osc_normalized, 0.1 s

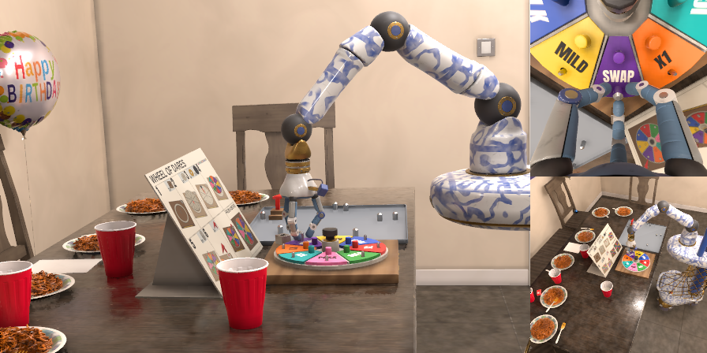R 546 188 823, 1 1 -100, 96 27 1, 24, tips 0 -20 146, 18 10 146, -17 10 147. Base. Camera 304 2194 1292, 16 -97 -16, -99 -15 -5

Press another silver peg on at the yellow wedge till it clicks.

[0.000, 0.000, 0.019, 0.000, 0.000, 0.000, 0.64, 0.000, 0.000, 0.000, 0.000, 0.000, 0.000, 0.000, 0.000, 0.000, 0.000, 0.000, 0.000]
